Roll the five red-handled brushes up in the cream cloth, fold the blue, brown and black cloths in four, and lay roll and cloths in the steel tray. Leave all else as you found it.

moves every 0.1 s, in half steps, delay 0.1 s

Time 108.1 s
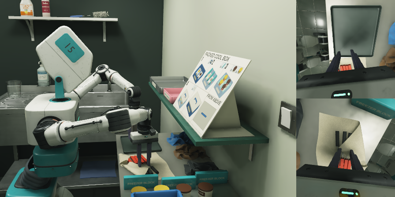C514 R498664569500600500405500469032e474582499 L484649623500600500595500531041e435564678

hold
hold
R500500500500500500496
hold
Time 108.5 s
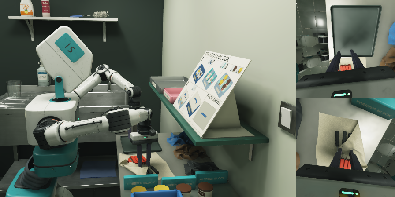C514 R498664569500600500405500469028e474582499 L484649623500600500595500531041e435564678

hold
hold
R500500500500500500495
hold
hold
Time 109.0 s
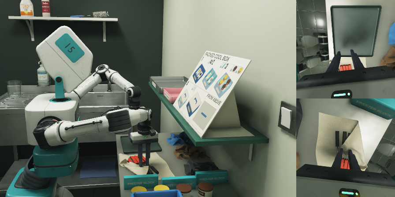C514 R498664569500600500405500469023e474582499 L484649623500600500595500531041e435564678

hold
R498500500500500500496
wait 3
R500500498
hold
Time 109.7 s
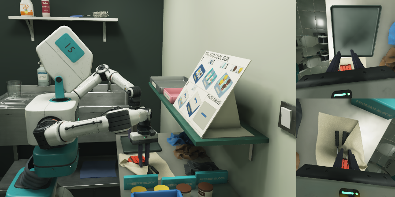C514 R498664569500600500405500469019e474582499 L484649623500600500595500531041e435564678

R500500500
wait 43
R500500500500500500495
hold
hold
hold
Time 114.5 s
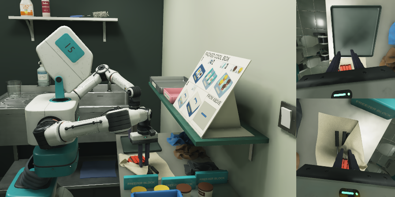C514 R498664569500600500405500469019e474582499 L484649623500600500595500531041e435564678

hold
hold
R498500500500500500496
hold
R500500498500500500497
